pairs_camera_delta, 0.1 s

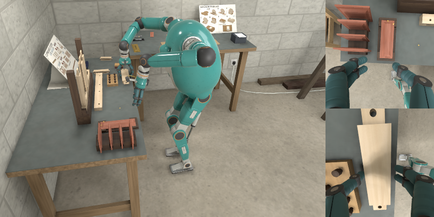R -291 -268 1987, -2 82 57, 98 -10 17, 65, tips 0 -42 146, 12 41 147, -12 41 147. L -150 -47 1377, -30 82 49, -19 -55 81, 56, tips 0 37 146, 12 -36 147, -12 -36 146. Base. Camera 1703, 1 -82 -57

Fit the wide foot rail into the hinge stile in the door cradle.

R: position x=+3 y=-1 z=+1 rotation rx=+0.0 ry=+0.0 rz=-0.1 grip=+3 thumb thumb_x=+0 thumb_y=-1 thumb_z=+0 index index_x=+0 index_y=+2 index_z=+0 middle middle_x=+0 middle_y=+2 middle_z=+0 | L: position x=+0 y=+0 z=+0 grip=-1 thumb thumb_x=+0 thumb_y=+0 thumb_z=+0 index index_x=+0 index_y=-1 index_z=+0 middle middle_x=+0 middle_y=-1 middle_z=+0
